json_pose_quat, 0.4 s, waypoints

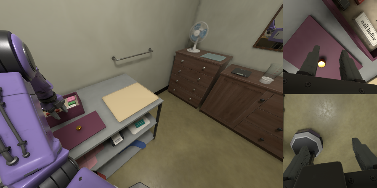R 487 -470 303, 0 0 -100, 0 -100 0, 94. L 263 625 135, -1 8 -100, 99 15 0, 44. Base. Camera 128 34 596, 70 31 -65, 40 -92 0
{"right": {"position": [0.487, -0.470, 0.303], "rotation": [0.000, 1.000, 0.000, 0.000], "gripper": 0.094}, "left": {"position": [0.263, 0.625, 0.135], "rotation": [0.031, -0.652, -0.757, -0.028], "gripper": 0.044}, "base": [0.000, 0.000, 0.000]}

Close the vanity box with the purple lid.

{"right": {"position": [0.486, -0.470, 0.304]}, "left": {"position": [0.266, 0.540, 0.087], "rotation": [0.005, -0.674, -0.739, -0.003]}}
